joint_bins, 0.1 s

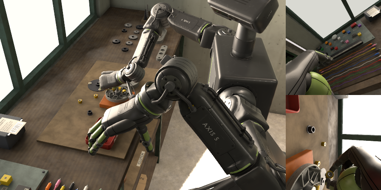R joints 97 39 -125 113 27 -80 62, 525 -259 107, 22 -67 -71, 95 30 0, 6, tips 16 32 124, 16 61 126, 6 44 68, -10 42 60, -21 40 55. L joints 33 101 15 106 103 -97 19, 327 441 457, 0 0 -100, -100 0 0, 96, tips 15 12 123, 21 -106 124, 4 -106 125, -13 -107 122, -28 -104 102. Torso joints 398. Base. Camera 227 951 976, 9 -80 -59, -99 -12 1

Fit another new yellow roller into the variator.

124 129 130 129 122 125 125 0 128 128 128 128 128 128 128 128 128 128 128 128 128 128 128 127 129 128 128 129 128 128 255 128 128 128 128 128 128 128 128 128 128 128 128 128 128 128 128 128 128 128
